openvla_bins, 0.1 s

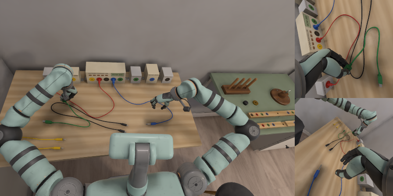R 55 46 829, -19 55 81, -98 -18 -11, 26, tips 13 20 104, 18 59 105, 4 59 105. L -409 5 818, -68 58 44, -44 16 -89, 7, tips 10 -28 104, 18 -47 105, 6 -48 106. Base. Camera 1653, 19 -55 -81

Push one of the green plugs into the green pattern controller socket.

128 128 128 128 128 128 83 128 128 128 128 128 128 128 128 128 128 128 128 128 128 128 0 128 132 131 128 125 130 128 128 128 128 128 128
